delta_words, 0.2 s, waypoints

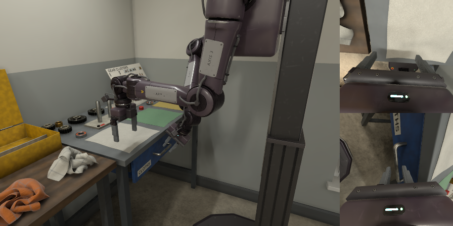R -13 501 944, -51 82 26, -73 -57 37, 31. L -190 370 823, 0 100 0, 46 0 89, 110. Base. Camera 1237, 0 32 95, 100 1 0

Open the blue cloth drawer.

R left 6 down 8 away 3 tipaway 0 L away 1 tipaway 0 B500500500
